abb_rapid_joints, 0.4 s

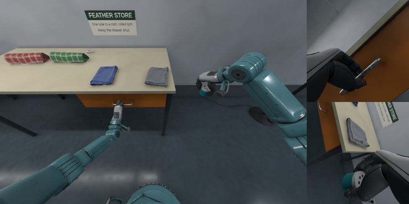R joints 59 45 -35 112 45 -85 3, 579 -262 913, 16 -26 -95, 85 53 0, 44, tips 16 13 125, 22 71 126, 4 74 126. L joints 36 16 -47 45 -118 -51 157, 661 225 691, 91 0 -41, -41 0 -91, 10, tips 15 -36 125, 21 -61 126, 4 -61 125. Torso joints 218. Base. Head 0 49. Camera 185 0 1268, 66 0 -75, 0 -100 0
T_ROB_R: MoveAbsJ [59.1,44.7,-34.7,111.5,45.2,-85.0,3.1], vmax, fine, tool0;
T_ROB_R: g_MoveTo 44.1;
T_ROB_R: Set_thumb [16.3,13.5,124.6];
T_ROB_R: Set_index [22.0,71.1,125.6];
T_ROB_R: Set_middle [3.9,73.9,125.7];
T_ROB_L: MoveAbsJ [35.9,15.9,-47.2,44.5,-118.4,-51.1,157.0], vmax, fine, tool0;
T_ROB_L: g_MoveTo 10.4;
T_ROB_L: Set_thumb [15.0,-35.8,124.6];
T_ROB_L: Set_index [21.4,-61.0,125.9];
T_ROB_L: Set_middle [3.8,-61.3,125.4];
Set_torso [217.7];
Set_base [0.0,0.0,0.0];
Set_head [0.1,48.8];

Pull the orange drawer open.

T_ROB_R: MoveAbsJ [59.1,44.7,-34.7,111.6,45.2,-85.1,3.1], vmax, fine, tool0;
T_ROB_R: g_MoveTo 29.1;
T_ROB_R: Set_thumb [16.3,31.4,121.6];
T_ROB_R: Set_index [21.0,61.9,123.2];
T_ROB_R: Set_middle [3.9,65.5,123.5];
T_ROB_L: MoveAbsJ [35.8,16.0,-47.1,44.7,-118.4,-51.1,156.9], vmax, fine, tool0;
T_ROB_L: g_MoveTo 0.0;
T_ROB_L: Set_thumb [17.0,-54.5,118.0];
T_ROB_L: Set_index [20.4,-48.3,120.9];
T_ROB_L: Set_middle [4.3,-55.0,122.4];
